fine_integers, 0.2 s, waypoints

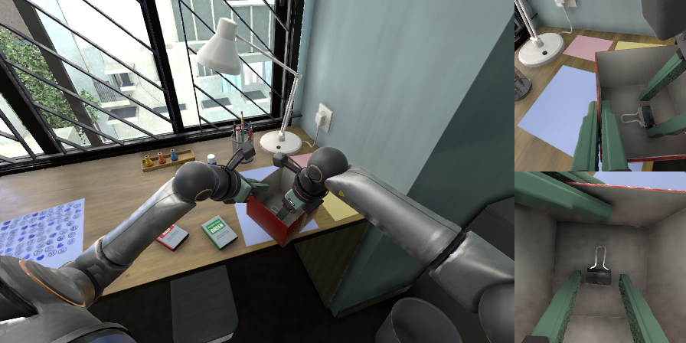R 477 192 85, 15 35 -93, 96 -27 5, 47. L 481 263 140, 77 -12 -62, -23 -97 -10, 3. Camera 112 45 556, 64 41 -65, 53 -85 0
47693,19198,8475,-23050,-17753,-4987,4747,48071,26263,14043,27926,-3943,13622,273

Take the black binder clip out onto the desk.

47681,19211,8472,-23049,-17748,-4991,800,48080,26230,14096,27912,-3933,13626,513
